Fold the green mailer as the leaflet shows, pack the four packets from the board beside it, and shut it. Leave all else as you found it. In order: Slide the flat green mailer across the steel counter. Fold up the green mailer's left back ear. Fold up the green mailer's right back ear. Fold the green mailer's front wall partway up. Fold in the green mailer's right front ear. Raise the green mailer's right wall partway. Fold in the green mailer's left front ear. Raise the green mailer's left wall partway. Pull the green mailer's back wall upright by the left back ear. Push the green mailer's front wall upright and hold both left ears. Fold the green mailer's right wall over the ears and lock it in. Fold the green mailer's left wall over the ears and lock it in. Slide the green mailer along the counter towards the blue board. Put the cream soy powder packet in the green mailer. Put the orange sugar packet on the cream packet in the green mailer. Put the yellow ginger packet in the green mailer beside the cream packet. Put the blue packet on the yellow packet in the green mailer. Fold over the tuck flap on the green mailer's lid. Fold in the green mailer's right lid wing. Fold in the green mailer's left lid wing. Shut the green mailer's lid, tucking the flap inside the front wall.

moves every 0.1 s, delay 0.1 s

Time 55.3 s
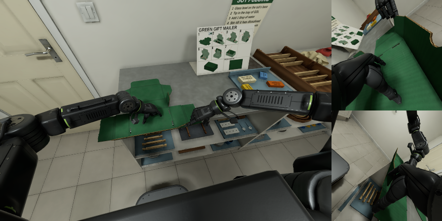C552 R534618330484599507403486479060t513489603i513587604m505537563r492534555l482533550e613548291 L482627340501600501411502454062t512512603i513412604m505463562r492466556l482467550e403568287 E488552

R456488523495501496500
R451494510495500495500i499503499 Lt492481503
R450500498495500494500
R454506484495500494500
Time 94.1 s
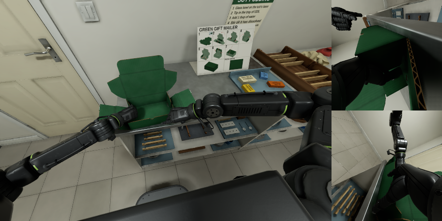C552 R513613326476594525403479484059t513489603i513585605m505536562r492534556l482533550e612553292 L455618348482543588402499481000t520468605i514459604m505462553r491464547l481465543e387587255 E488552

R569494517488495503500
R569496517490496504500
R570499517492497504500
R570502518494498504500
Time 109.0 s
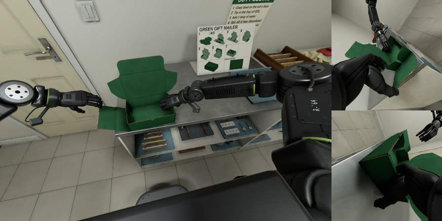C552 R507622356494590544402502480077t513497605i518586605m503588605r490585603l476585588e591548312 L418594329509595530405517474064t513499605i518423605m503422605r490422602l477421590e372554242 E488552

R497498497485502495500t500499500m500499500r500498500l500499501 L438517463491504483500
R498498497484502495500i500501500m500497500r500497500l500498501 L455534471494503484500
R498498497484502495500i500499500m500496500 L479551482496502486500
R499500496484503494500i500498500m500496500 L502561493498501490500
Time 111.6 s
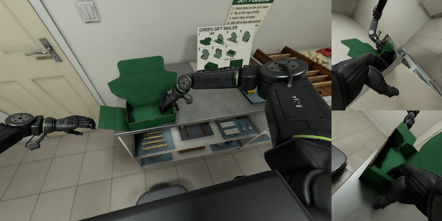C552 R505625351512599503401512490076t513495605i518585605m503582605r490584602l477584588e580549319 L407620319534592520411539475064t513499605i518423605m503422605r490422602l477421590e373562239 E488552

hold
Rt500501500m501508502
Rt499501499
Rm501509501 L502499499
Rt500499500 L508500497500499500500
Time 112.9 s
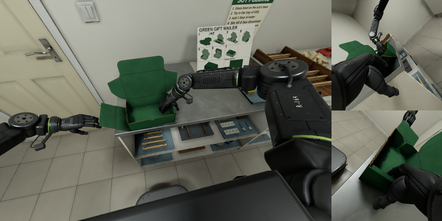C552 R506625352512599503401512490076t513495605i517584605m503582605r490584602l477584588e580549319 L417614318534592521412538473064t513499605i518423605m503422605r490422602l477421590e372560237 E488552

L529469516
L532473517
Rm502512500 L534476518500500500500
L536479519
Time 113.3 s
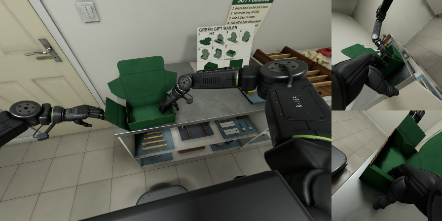C552 R506625352512599503401512490076t513495605i517584605m503583605r490584602l477584588e580549319 L426604323533592520412538473064t513499605i518423605m504423605r490422602l477421590e372559242 E488552

Rm502513500 L537483520500500501500e506497527
R501509498 L539487520
Rm501513500 L540491521500500502500
L541495522502502503500
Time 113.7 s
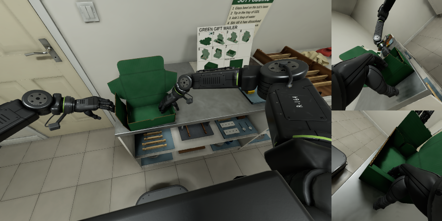C552 R506625352512599503401512490076t513495605i517584605m504583605r490584602l477584588e580549318 L438599329533592520411537473063t513499605i518423605m504423605r490422602l477421590e375558250 E488552

Rm501514500 L541500522505503504500
R501509498 L540507522507504506500
L537514520508504509500i500499500
L533522519508503512500e517499532
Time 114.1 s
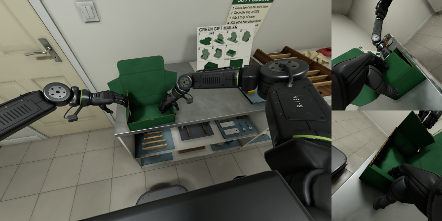C552 R506625352512599503401512490076t513495605i517584605m504583605r490584602l477584588e580549318 L448599335530593522409535476063t513499605i518425606m504423605r490422602l477421590e378559258 E488552

L527529516508502515500i500496500e518495532
L519535513507499519500
L510536510506497521500t500497500i500502500m500503500r500503500l500503501
L503532507506496518500t500496500m500505500r500505500l500504501
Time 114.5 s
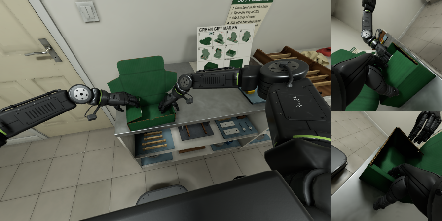C552 R506625352512599503401512490076t513495605i517584605m504583605r490584602l477584588e580549318 L457607341517594529404523481064t513499605i518422606m504422605r490422602l477421590e383558268 E488552

Rm501514499 L499525504506497514500t500496500m500505500
L496519502506497510500t500501500i500504500m500505500r500505500l500506501
L495515501506498507500i500504500m500505500r500505500l500506500
L495512500505498506500i500504500m500505500r500505500l500506500
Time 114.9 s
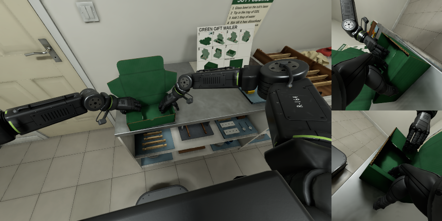C552 R506625351511599503401512490077t513495605i517584605m504584605r490584602l477584588e580549318 L457615342500594535403508479057t513496605i518425605m504428605r490427602l477426592e385556272 E488552

L495510500505499505500i500499500m500505500r500505500l500504500
L495508500505499505500t500492500i500504500m500502500r500503500l500501500
L494508500505499504500m500501500r500501500l500499500
L494507499505498504500l500499500
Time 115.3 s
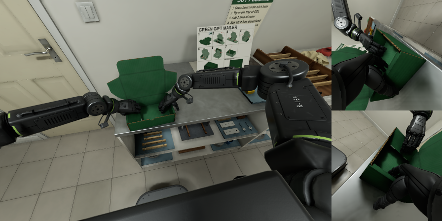C552 R506625352511599503401512490077t513495605i517584605m504584605r490584602l477584588e580549318 L456619343493591541403503477053t513494605i518426605m504431605r490433602l477432592e385557272 E488552

Rm500513500 L495506499505498504500t500494500i500506500m500504500r500503500l500502500
L495506499505499503500t500495500i499507500m500505500r500504500l500504500
L495505500505500502500t500495500i499507500r500505500l500504500
L494505500505500502500t500495499i500507499m500505499r500504500l500504500
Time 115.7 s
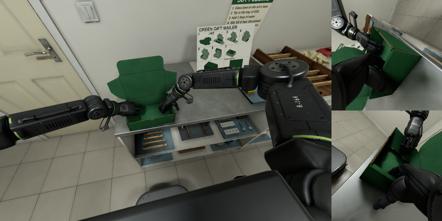C552 R506625351511599503401512490077t513495605i517584605m503584605r490584602l477584588e580549318 L454620343489588546403500476043t513487605i518430605m504434605r490436602l477434592e384559271 E488552

L494504500505500502500t500495499i500507499m500505499r500504500l500504500
Rm501513499 L494504499505500501500t500496499i500507499m500505499r500504500l500504500
L494503499505500501500t500497500i500506500m500505500r500504500l500504500
L494502499505500501500t500497500i500506500m500505500
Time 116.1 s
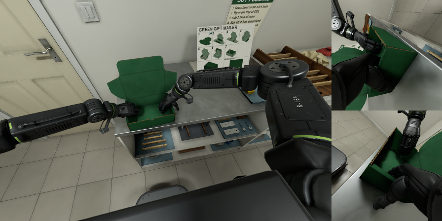C552 R505625351511599503401512489077t513495605i517584605m503584605r490584602l477584588e580549318 L453622343488586550403500476033t513482604i518434605m504438605r490441602l477439592e383560269 E488552

Rm500511500 L494502499504500501500t500497500i500506500m500505500r500503500l500503500
L494502499504500501500t500496500i500506500m500505500r500503500l500503500
Rm500509500 L494501499504500501500t500495499i500507499m500506499r500503500l500503500
Lt500494499i500507499m500506499r500503500l500503500
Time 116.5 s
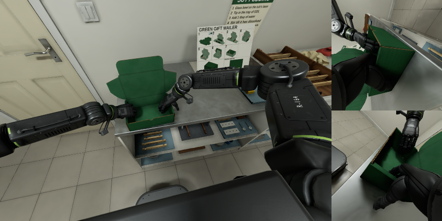C552 R505625351511599503401511489078t513495605i517584605m503587605r490584602l477584588e580549318 L452622342487583554403500476026t513478604i518439605m504441606r490444602l477443592e383562267 E488552

Rm500507501 Lt500493499i499508499m500507499r500504500l500503500
Rm500505501 Lt500492498i499508499l500503500
Rm500504502 Lt501490497i499509498m500507498r500503499l500503500
Rm500503502 Lt501488497i500509498m500507498r500503499l500503500
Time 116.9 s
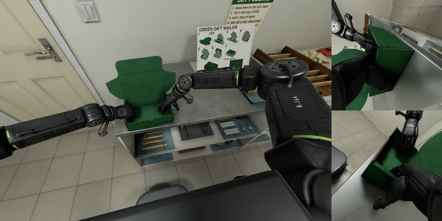C552 R505625351511599503401511489079t513495605i517584605m503589605r490584602l477584588e580549318 L451622342486582556403500476021t513476604i517441605m504444606r490447603l477446592e382562266 E488552

Rm500502502 Lt501487496i500510498m500508497
Rm500501502 Lt501486496
Rm500500502 Lt501485495i500511497r500503499
Lt501484495m500508497
Rm500499502 Lt502483494i499512497m500509497
Rm500498502
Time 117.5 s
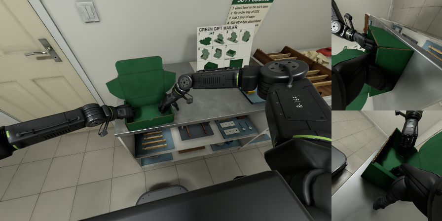C552 R505625351511599503401511489079t513495605i517584605m503588605r490584602l477584588e580549318 L451622342487582556403500476020t513475604i518442605m503444606r489447602l477449592e382562266 E488552

Lt502481493i499513497r500504499
Rm500497501
Rm500496502 L499498501t502479492i500514496m501510497
L499497501
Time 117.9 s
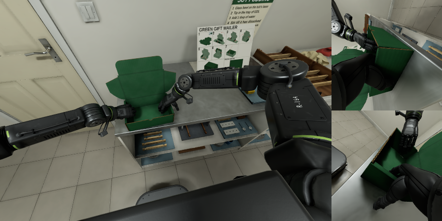C552 R505625351511599503401511489078t513495605i517584605m503587605r490584602l477584588e580549318 L451622342487582556403500477019t513475604i517442605m503444606r489448603l477449592e382562266 E488552

Rm501495502 L499495501501499500500t502476490i500517495m501512496r501505498
L499494500t502475489i500518494m501513495l500502500
Rm501494502 L499493500t502473488i499518494
L499493500
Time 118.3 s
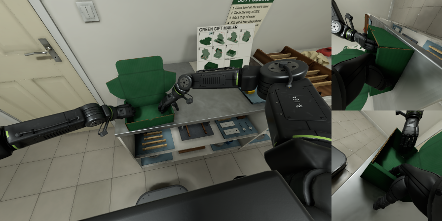C552 R505625351511599503401511489078t513495605i517584605m504586604r490584602l477584588e580549318 L451621342486582556403500476015t514473603i518445605m504447606r490449602l477450592e382562265 E488552

Rm500494503 L500494500501500500500t502473488i499516495m500512496l500502500
Rm500494503 Lt502473487m500511496r500504499
Lt502474487m500509497l501503499
Lt502472485i499512495m500510496r500504499l501504499
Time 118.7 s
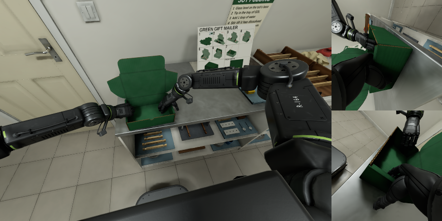C552 R505625351511599503401511489077t513495605i517583606m503585605r490584602l477584588e580549318 L451620342486581557403500476004t514469603i518453604m504452605r489451601l477451592e383561265 E488552

Rm500494503 Lt503471484m500511496
Lt503469483i498513495r501504499l500503499
Ri501501499 Lt503468482i498514495m500511495r501504499
Lt503467480i499514494r501505498
L502499500501500501500
L501503500501500503500t504466479i501515493m501512494l501503499
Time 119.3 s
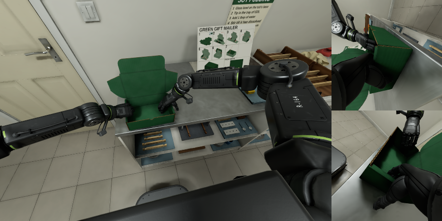C552 R505624351511599503401511489077t513495605i518584605m503584605r490584602l477584588e580549318 L451620342486581557403500476004t513469603i516453604m503453605r490452602l476452592e383561266 E488552

Ri499500501 L501507500500499506500
Rm501494503 L501511500500499507500
L502513500500499509500
Ri500499500m501493503 L501514499500500509500i496514493r500503499
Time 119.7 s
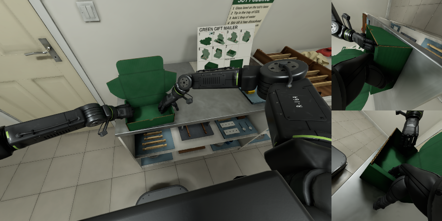C552 R505625351511599503401511489077t513495605i517584606m503585605r490584602l477584588e580549318 L451622342482580557403495476003t515470603i520454604m503454605r490453601l477454591e383563267 E488552

L501517499499500509500
L500517500
Rm502492502 Lt507466479i502517491
L499515502
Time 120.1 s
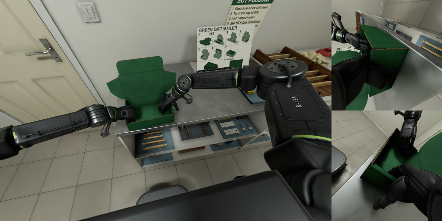C552 R505625352511599503401512489077t513495605i517583605m502585606r490584602l477584588e580550320 L451623343476578558404488476003t510469603i514454604m503454605r490454601l477455591e384564269 E488552

Rm502491502 L498515502
L498516501
L498516501
hold
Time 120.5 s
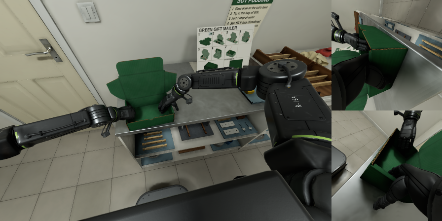C552 R505625352511599503401512489077t513495605i517583605m502585606r490584602l477584588e580550320 L451624343475577558404487476003t511470603i516454603m503454604r490455601l477455591e384564269 E488552

Rm503490501
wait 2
L498514501499500501500
hold
Rm503489502
hold
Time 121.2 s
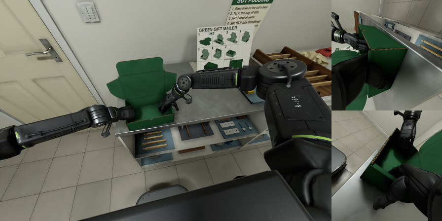C552 R505625352511599503401512490077t513495605i517583605m503585605r490584602l477584588e579550320 L451624343475578558404487476003t510470603i516454603m503455604r490455601l477455591e385564269 E488552

R504506500t500502500i500498500m502492501r500498500
R505497500499499499500t500510502i500495501m501495501l500498501
R506485501499498501500t501524502i500488502m501492501
R506470502499498504500t502537497i500481501m500488500l500499501 L498512501
R505457503499497506500t501528497i500486501m500492500e516485492 L498509500499500502500
R506452502499497508500t499481498i500510498m500504500e518484491 L498507500
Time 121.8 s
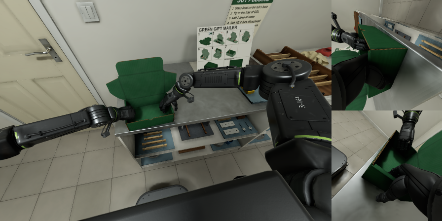C552 R506620352509600503401510488036t514523606i517568607m504575605r490582602l477583589e583547317 L450624343475578558404487476003t510470603i516454603m503455604r490455601l477455591e384564269 E488552

R508452501499500508500m500508500 L498505500
R515454498499510506500 L498503500498499502500
R523459494500522503500 L497501500498499502500
R532467495501531500500 L495501501499500502500
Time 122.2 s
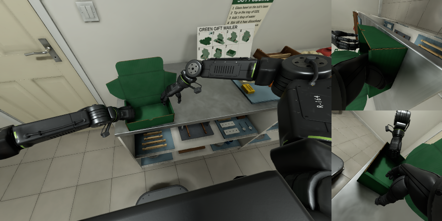C552 R509605351502600502400502491069t512499605i517581605m504581605r490582602l477581589e591541312 L450623342474578557404485477003t511470603i517454603m503454604r490455601l477455591e384563268 E488552

R538475497502536499500e537476469 L493502502499502502500
R543483503502538499500 L491502502
R545491509503538498500 L490502502500503501500
R547498517503538497500
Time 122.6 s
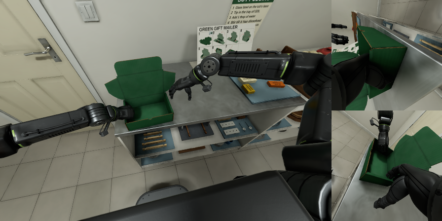C552 R521597351503600503404502528072t512497605i517582605m503582605r490582602l477581589e603535302 L449623342474578557404484478003t512470603i517453603m503454605r490455601l477455591e384562268 E488552

R545502523504538496500 L495502500500501500500
R541504531504538496500e509503491
R536505538504538496500e501505500 Lt505466479i500518491m501511494r500502500
R529505546504538496500e490502511
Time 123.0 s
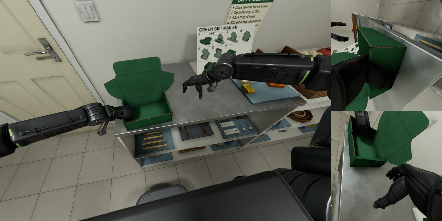C552 R535598358508600504423504564072t512497605i517582605m503582605r490582602l477581589e607536297 L448623343475578558403484480003t513470603i517453603m503454605r490455601l477455591e383561267 E488552

R523506552505538495500
R517509558505539495500
R513514559505538495500 Lt504466480r500503499
R509526553504533496500
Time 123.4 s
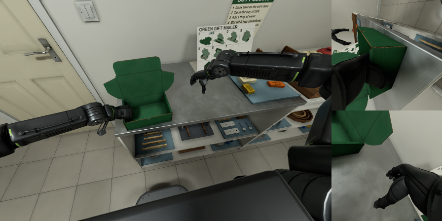C552 R543600374514599503455504589072t512497605i517582605m503582605r490582602l477581589e600536304 L448623343475578558403484480003t513470603i517453603m506454605r490455601l477455591e383561267 E488552

R506535542504525497500
R503530526503516497500e472511521
R501519513 L498503499
hold
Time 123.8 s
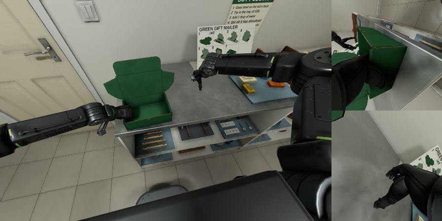C552 R546609386518598501480502598072t512497605i517582605m503582605r490582602l477581589e591539311 L448623343475578558403484480004t513470603i517453603m506454605r490456601l477455591e383561267 E488552

hold
hold
hold
B500499500
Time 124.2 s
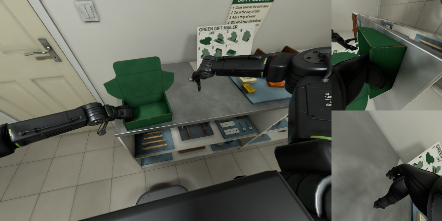C552 R546610387519598502482501598072t512497605i517582605m503582605r490582602l477581589e590539312 L448623343475578558403484480004t513470603i517453603m506454605r490456601l477455591e383561267 E488552

B501494500
Lt503466480m498512494r501504498 B501486499
B502476499
R504502501500500501500 B503466499
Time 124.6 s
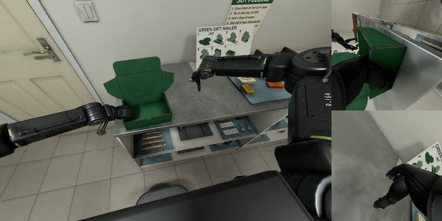C552 R546610388519598502482501598072t512497605i517582605m503582605r490582602l477581589e591539312 L448623343476578558403485480003t512470603i517454603m503455604r490456601l477455591e384561267 E488552

Lm503509495r500503499 B505457499
R503501500 B506450499
B506443499
B506438499
